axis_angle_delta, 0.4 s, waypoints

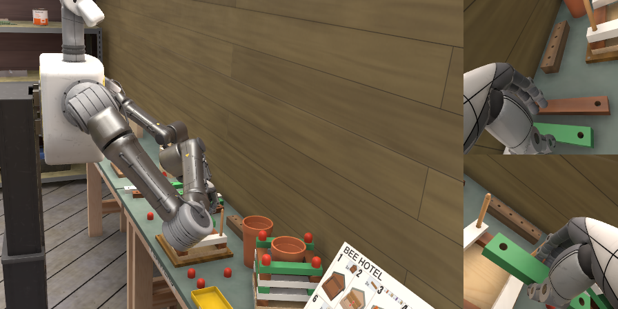R 441 -66 182, 0 0 -100, 99 12 0, 27, tips 15 30 134, 25 73 135, 7 73 135, -11 72 131. L 536 317 113, 0 0 -100, -70 71 0, 41, tips 14 -22 134, 25 -79 135, 7 -79 135, -11 -80 131. Camera -37 -1546 926, 34 88 -33, 94 -34 7

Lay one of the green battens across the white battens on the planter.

right position: -6.1 6.6 3.9; rotation: -0.03 0.22 0.98 1.6; gripper: 1.2; thumb: 0.2 2.1 -0.7; index: -0.1 -1.2 -0.3; middle: 0.0 -0.6 -0.2; ring: 0.0 -0.3 -0.1
left position: 0.0 -0.1 0.1; rotation: 0.68 -0.72 -0.12 0.2; gripper: 4.1; thumb: 0.0 0.0 0.0; index: 0.0 0.0 0.0; middle: 0.0 0.0 0.0
